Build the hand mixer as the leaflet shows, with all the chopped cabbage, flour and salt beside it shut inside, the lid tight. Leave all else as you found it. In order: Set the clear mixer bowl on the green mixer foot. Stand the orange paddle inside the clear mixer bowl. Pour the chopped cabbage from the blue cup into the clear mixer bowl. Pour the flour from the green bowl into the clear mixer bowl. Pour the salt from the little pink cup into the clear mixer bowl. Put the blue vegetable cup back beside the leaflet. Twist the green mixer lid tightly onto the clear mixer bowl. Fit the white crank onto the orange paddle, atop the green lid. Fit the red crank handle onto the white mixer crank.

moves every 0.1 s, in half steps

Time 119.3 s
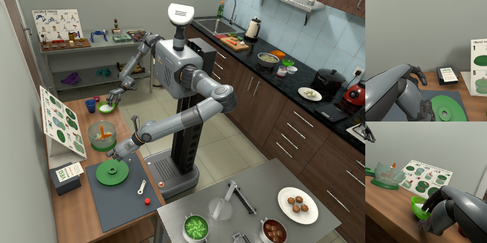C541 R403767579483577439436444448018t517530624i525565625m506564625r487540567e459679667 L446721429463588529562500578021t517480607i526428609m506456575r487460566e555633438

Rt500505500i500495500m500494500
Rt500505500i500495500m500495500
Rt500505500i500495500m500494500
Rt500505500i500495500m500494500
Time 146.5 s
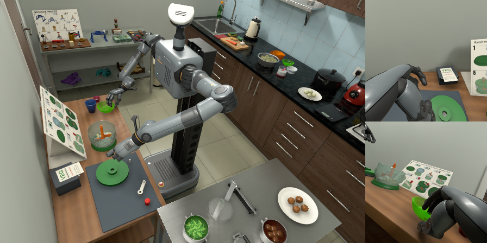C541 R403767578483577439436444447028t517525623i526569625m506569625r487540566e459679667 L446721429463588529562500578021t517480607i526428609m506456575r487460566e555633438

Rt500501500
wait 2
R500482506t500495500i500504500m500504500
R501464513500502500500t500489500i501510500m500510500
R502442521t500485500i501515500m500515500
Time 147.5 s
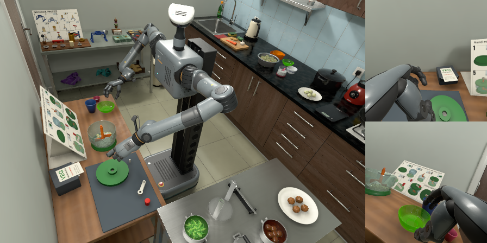C541 R400753586484580442427451452060t517509623i527585625m506585624r487541566e459662670 L446721429463588529562500578021t517480607i526428609m506456575r487460566e555633438

R448500522505526476500
R450502521506526478500
R450500521506524478500
R450500521506524478500
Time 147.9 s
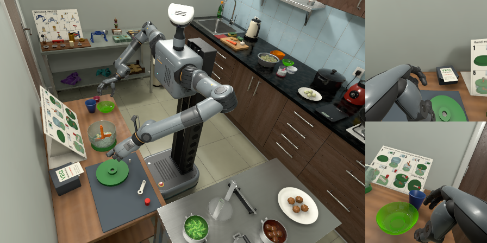C541 R389754591489585448412468466061t517508623i527585625m506586624r487541566e456660670 L446721429463588529562500578021t517480607i526428609m506456575r487460566e555633438

R449500519506526478500
R448502522508526477500
R448502522508524477500
R451502518506524478500
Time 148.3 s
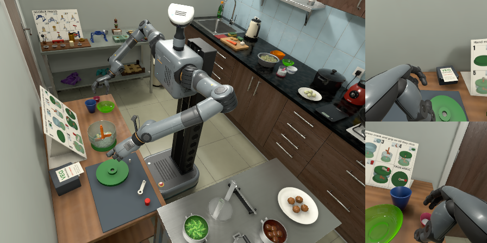C541 R378754595495589454403486483061t517508623i527585625m506586624r487541566e450657668 L446721429463588529562500578021t517480607i526428609m506456575r487460566e555633438

R456500519505524481500
R465500515505518485500
R474500511504512490500
R485500506502506495500
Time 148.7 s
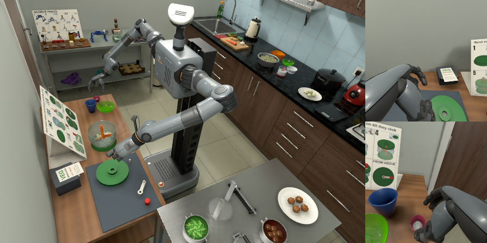C541 R370755599500590457400499496061t517508623i527585625m506586624r487541566e444655665 L446721429463588529562500578021t517480607i526428609m506456575r487460566e555633438

hold
hold
R500500500500500500500
hold
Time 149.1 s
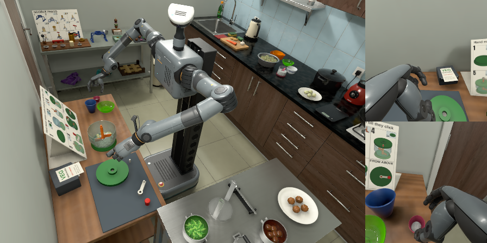C541 R370755599501591458400499497061t517508623i527585625m506586624r487541566e443655665 L446721429463588529562500578021t517480607i526428609m506456575r487460566e555633438

hold
R501516497
R502532495
R501542493499500498500
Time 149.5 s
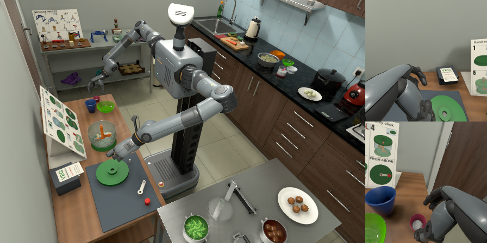C541 R370758598501591457400499497061t517508623i527585625m506586624r487541566e444660665 L446721429463588529562500578021t517480607i526428609m506456575r487460566e555633438

R501542491
R500538489
R501534491
R500530496
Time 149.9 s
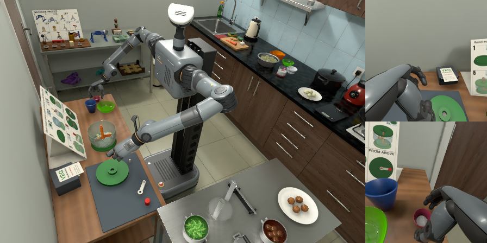C541 R370766596501590457400500497061t517508623i527585625m506586624r487541566e445669664 L446721429463588529562500578021t517480607i526428609m506456575r487460566e555633438

R502526495
R501514497
R500504500
hold
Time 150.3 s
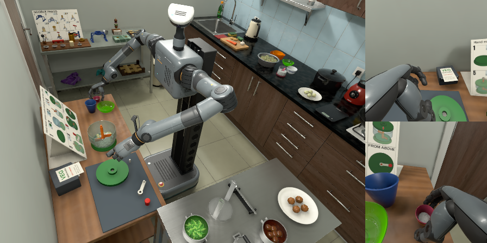C541 R370770596501590457400500497061t517508623i527585625m506586624r487541566e445673664 L446721429463588529562500578021t517480607i526428609m506456575r487460566e555633438

hold
Rt500504500i500497500m500497500
Rt500507500i500495500m500495500
Rm500495500
Rt500505500i500495500m500495500
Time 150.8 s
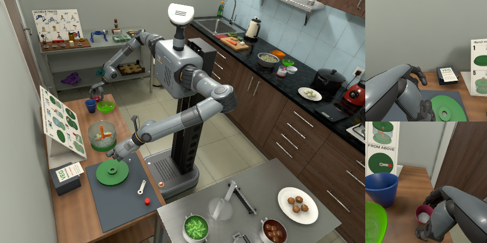C541 R370770596501590457400500497050t517514623i527581625m506581625r487541566e445673664 L446721429463588529562500578021t517480607i526428609m506456575r487460566e555633438

Rt500504500i500495500m500495500
Ri500495500m500495500
Rt500503500i500495500m500495500
Rt500503500i500495500m500495500
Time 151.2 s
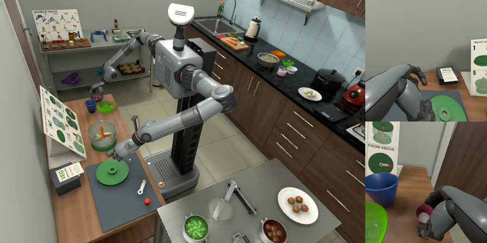C541 R370770596501590457400500497040t517518623i526575625m506575625r487541566e445673664 L446721429463588529562500578021t517480607i526428609m506456575r487460566e555633438

Rt500504500i500495500m500495500
Ri500495500m500495500
Rt500499500i500500499m500495500
Ri500501500m500495500
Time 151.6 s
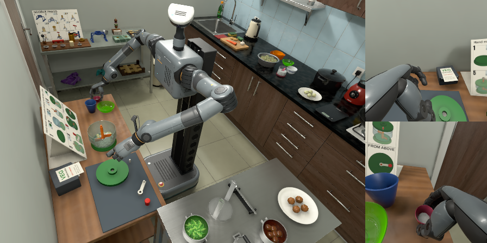C541 R370770596501590457400500497036t517518624i526572624m506569625r487541566e445673664 L446721429463588529562500578021t517480607i526428609m506456575r487460566e555633438

Rt500502500i500499500m500500499
Rt500509499i500495500m500499499r500500499
Rt501515498i499492499m500496499r500500497
Rt501517497i499491498m500493498
